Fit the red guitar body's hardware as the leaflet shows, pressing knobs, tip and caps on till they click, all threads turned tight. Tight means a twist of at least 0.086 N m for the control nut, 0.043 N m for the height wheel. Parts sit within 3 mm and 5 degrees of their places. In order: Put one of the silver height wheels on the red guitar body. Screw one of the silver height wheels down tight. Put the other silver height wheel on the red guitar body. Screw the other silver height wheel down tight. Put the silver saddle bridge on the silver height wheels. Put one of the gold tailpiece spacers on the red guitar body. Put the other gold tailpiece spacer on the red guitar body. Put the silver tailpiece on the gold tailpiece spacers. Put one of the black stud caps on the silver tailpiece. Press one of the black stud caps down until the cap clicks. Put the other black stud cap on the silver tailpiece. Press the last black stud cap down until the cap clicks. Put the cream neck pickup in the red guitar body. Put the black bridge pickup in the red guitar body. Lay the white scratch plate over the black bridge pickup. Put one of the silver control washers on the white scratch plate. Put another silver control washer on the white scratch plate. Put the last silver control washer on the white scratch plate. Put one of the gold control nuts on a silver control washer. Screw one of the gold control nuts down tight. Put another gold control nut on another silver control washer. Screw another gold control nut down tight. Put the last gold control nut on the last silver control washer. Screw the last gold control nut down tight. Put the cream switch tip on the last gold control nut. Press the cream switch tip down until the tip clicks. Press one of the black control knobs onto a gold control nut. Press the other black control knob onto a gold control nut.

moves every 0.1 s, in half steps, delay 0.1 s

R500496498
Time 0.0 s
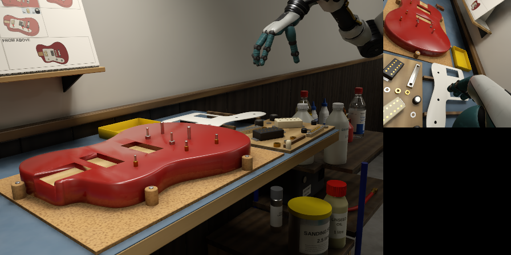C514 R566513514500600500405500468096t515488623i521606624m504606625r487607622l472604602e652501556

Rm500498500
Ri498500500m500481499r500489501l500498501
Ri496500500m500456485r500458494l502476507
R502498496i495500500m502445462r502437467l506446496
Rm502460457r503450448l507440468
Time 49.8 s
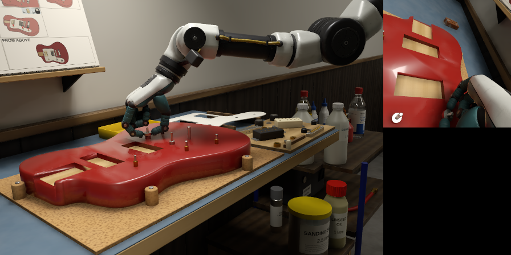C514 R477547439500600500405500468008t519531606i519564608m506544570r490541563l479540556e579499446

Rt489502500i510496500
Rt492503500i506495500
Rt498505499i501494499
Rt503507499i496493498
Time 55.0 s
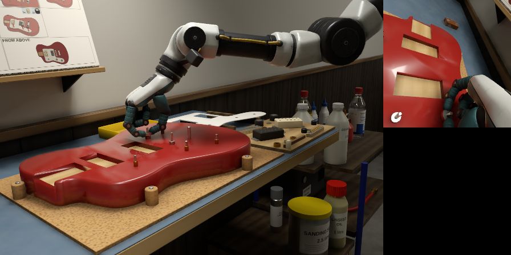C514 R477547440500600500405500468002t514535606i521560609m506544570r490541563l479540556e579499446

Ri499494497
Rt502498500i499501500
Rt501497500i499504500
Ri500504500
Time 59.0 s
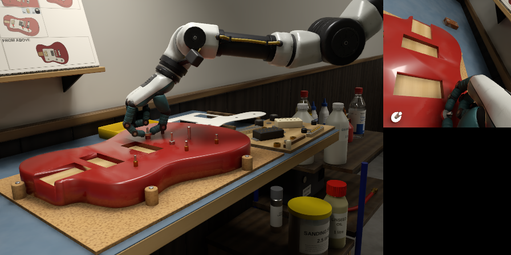C514 R477547440500600500405500468003t516534606i519560609m506544570r490541563l479540556e579499446

Rt502498499i499502499
Rt502497499i499504499
Rt500498499i501503499
Rt495499500i505502500
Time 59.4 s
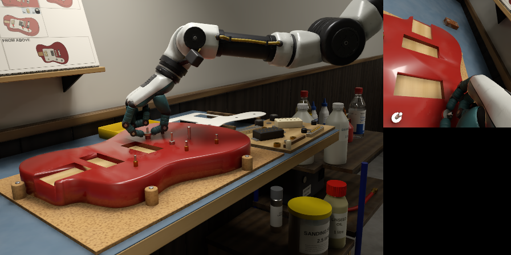C514 R477547439500600500405500468007t519531605i518563608m506544570r490541563l479540556e579499446

Rt490501500i509499500
Rt489502500i510496500
Rt492503500i506495500
Rt498505500i501494499
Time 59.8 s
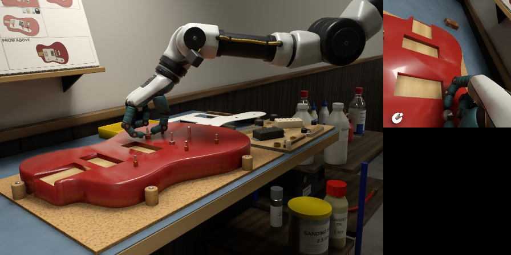C514 R477547439500600500405500468006t508532605i528562608m506544570r490541563l479540556e579499446

Rt503507499i496493498
Rt505508499i495492498
Rt506505499i497495499
Ri497496498
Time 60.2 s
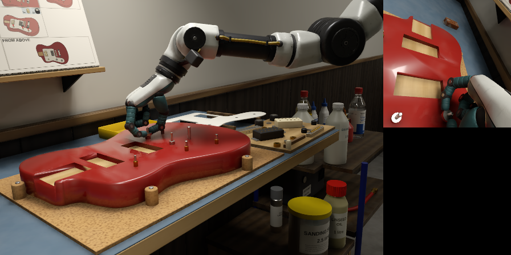C514 R477547439500600500405500469000t508537606i526556608m506544570r490541563l479540556e579499446

Rt506503498
Rt506503497i496497497
Rt507504497i496497497
Rt507504498i495496498
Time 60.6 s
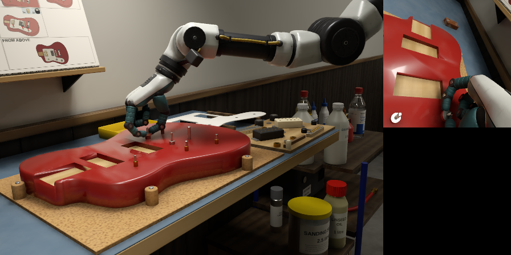C514 R477547440500600500405500468001t511535606i524558608m506544570r490541563l479540556e579499446

Rt507504498
Rt507505497i497495497
Ri499494497
Rt503499499i499501499
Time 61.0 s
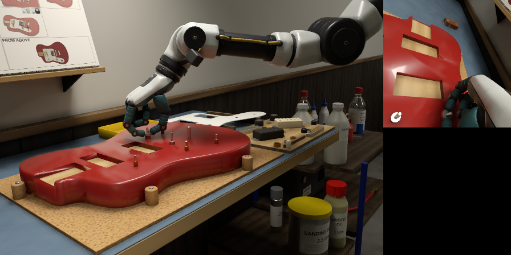C514 R477547440500600500405500469003t517534606i519560608m506544570r490541563l479540556e579499446

Rt502498499i499504500
Rt501497500i500504500
Rt497498500i503503500
Rt492500500i508500500
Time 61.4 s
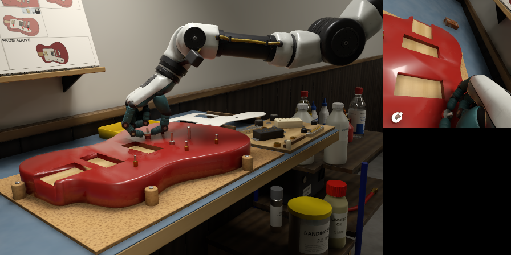C514 R477547439500600500405500468008t519531606i518564608m506544570r490541563l479540556e579499446

Rt489502500i510497500
Rt490503500i508496500
Rt496504499i503495499
Rt501506499i498493498
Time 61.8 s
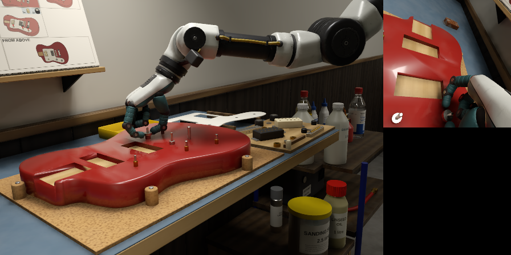C514 R477547439500600500405500468005t507533606i529561608m506544570r490541563l479540556e579499446

Rt505508499i495492498
Rt506506499
hold
Rt505504498i497496498
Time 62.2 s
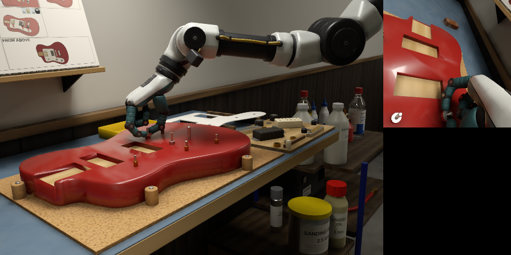C514 R477547440500600500405500469000t509536606i526557608m506544570r490541563l479540556e579499446

Rt506504497
Rt507504497i496496497
Rt508504497i496496497
Ri496496497
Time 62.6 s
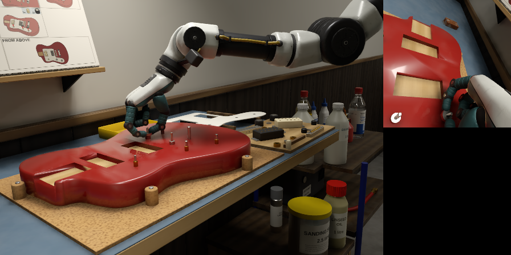C514 R477547440500600500405500468001t512535606i523558608m506544570r490541563l479540556e579499446

Rt507505497i497495497
R502498496t506505497i498494497
Rt503499500i498500500
Rt503498499i499503499
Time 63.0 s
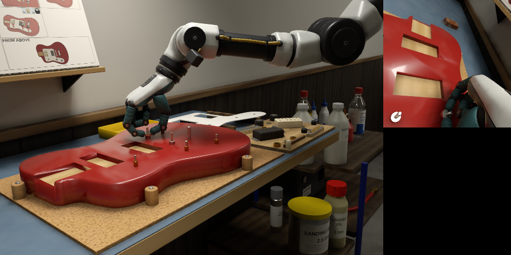C514 R477547440500600500405500469004t517534606i519560608m506544570r490541563l479540556e579499446

Rt502497499i499504499
Rt499498499i501503499
Rt494499500i506501500
Rt490501500i510498500
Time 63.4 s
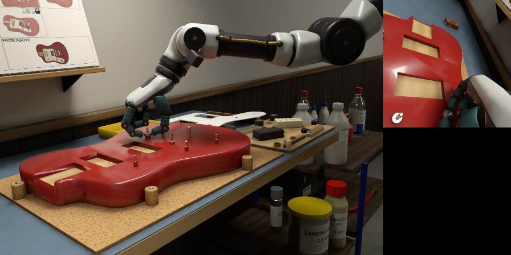C514 R477547439500600500405500468008t518531605i519564608m506544570r490541563l479540556e579499446

Rt489503500i510496500
Ri505495500
Rt499505500i500494500
Rt504507499i496493498
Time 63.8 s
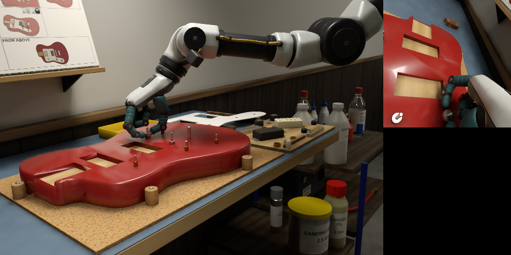C514 R477547439500600500405500468004t507533605i529560608m506544570r490541563l479540556e579499446

Rt505508499i495493498
Rt505505499
Rt505504498i497496498
Rt506504498i497496498
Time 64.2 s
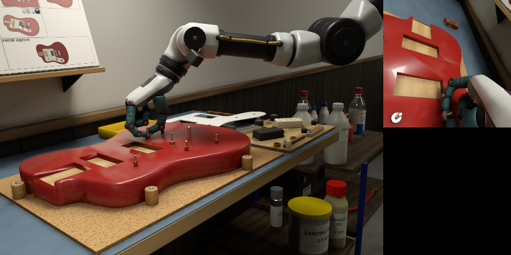C514 R477547440500600500405500469000t509536606i526556608m506544570r490541563l479540556e579499446

Rt506504497i496497497
Rt507504497i496497497
Rt508504497i496496497
Ri496495497
